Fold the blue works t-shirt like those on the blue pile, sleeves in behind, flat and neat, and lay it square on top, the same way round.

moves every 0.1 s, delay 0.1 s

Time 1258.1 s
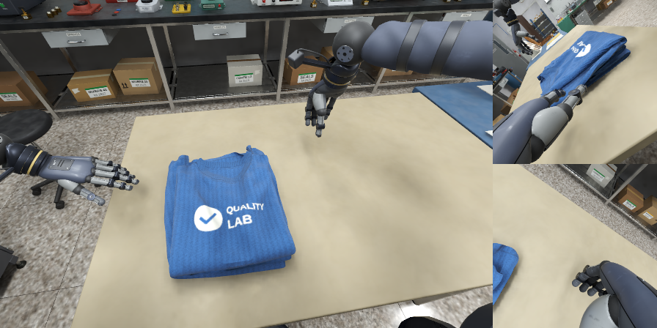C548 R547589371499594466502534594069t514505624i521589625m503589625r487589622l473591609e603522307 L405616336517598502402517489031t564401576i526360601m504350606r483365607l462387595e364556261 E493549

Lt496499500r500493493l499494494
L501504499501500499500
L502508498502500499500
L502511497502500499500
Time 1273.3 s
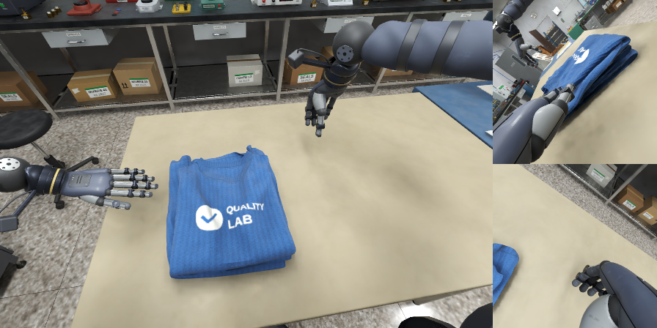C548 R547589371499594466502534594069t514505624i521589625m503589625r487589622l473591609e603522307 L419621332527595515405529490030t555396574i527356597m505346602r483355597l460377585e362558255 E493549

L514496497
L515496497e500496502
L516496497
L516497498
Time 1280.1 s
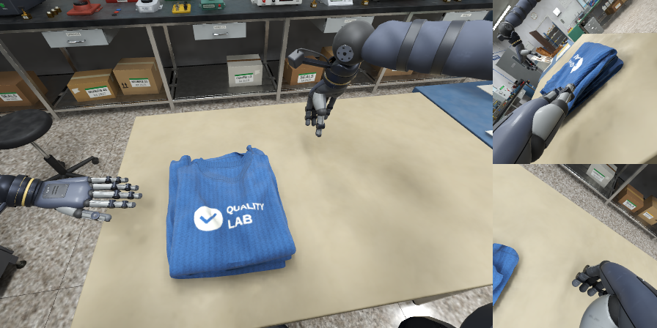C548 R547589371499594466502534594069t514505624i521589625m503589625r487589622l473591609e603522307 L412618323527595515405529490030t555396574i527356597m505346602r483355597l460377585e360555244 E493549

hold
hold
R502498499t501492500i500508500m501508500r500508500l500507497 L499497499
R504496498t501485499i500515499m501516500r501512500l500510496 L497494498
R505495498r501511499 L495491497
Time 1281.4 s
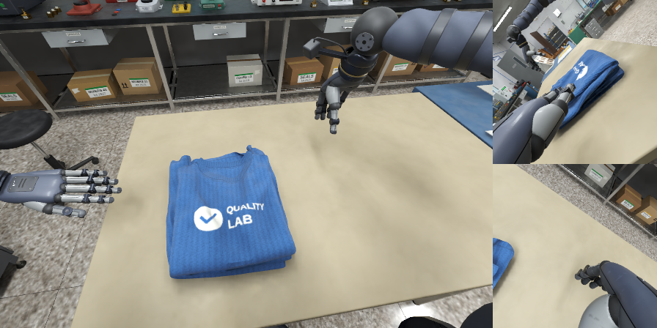C548 R553583368499594466502534594096t515490623i521604624m504605625r487605621l472603603e608521302 L405606320527595515405529490030t555396574i527356597m505346602r483355597l460377585e359551238 E493549

R509492497 L491485496
R508492496 L492485496
R508493496 L493486495
R507494497 L493488496
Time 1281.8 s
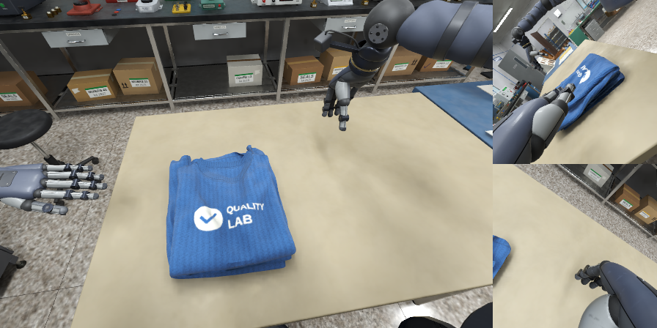C548 R557580367499594466502534594096t515490623i521604624m504605625r487605621l472603603e611521300 L401600318527595515405529490030t555396574i527356597m505346602r483355597l460377585e359550235 E493549

R506494498 L494490496
R505495499 L495491497
R504496499 L496493498
L497496499
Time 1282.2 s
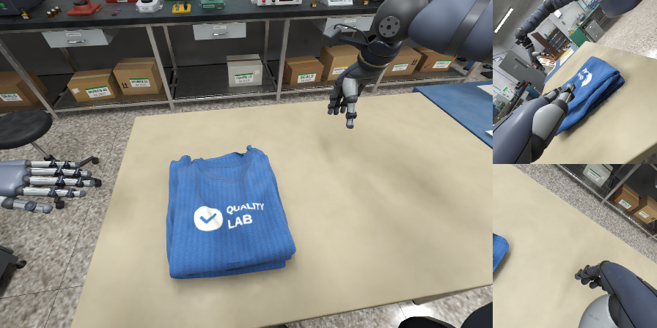C548 R560577366499594466502534594096t515490623i521604624m504605625r487605621l472603603e613521298 L398595316527595515405529490030t555396574i527356597m505346602r483355597l460377585e359549233 E493549

R501499499
hold
R500500500
hold
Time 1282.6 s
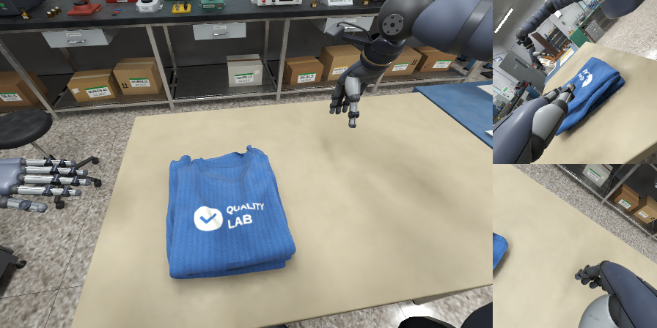C548 R561576365499594466502534594096t515490623i521604624m504605625r487605621l472603603e613521297 L398594316527595515405529490030t555396574i527356597m505346602r483355597l460377585e359549232 E493549

hold
hold
hold
hold
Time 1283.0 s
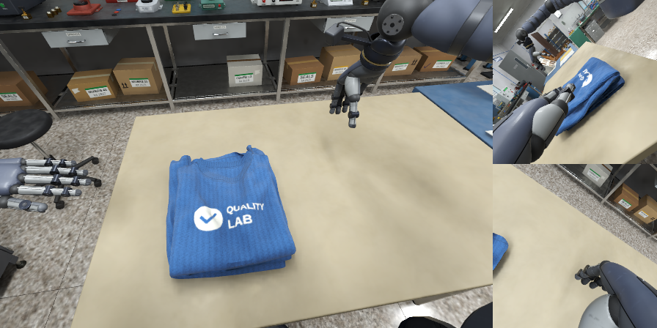C548 R561576366499594466502534594096t515490623i521604624m504605625r487605621l472603603e613521297 L398594316527595515405529490030t555396574i527356597m505346602r483355597l460377585e359549233 E493549

hold
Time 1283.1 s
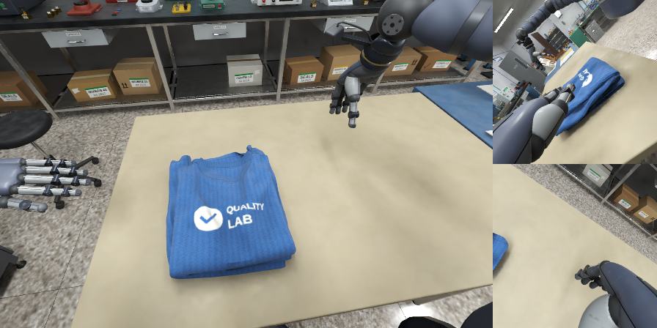C548 R561576366499594466502534594096t515490623i521604624m504605625r487605621l472603603e613521297 L398594316527595515405529490030t555396574i527356597m505346602r483355597l460377585e359549233 E493549

hold
hold
hold
hold
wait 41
done
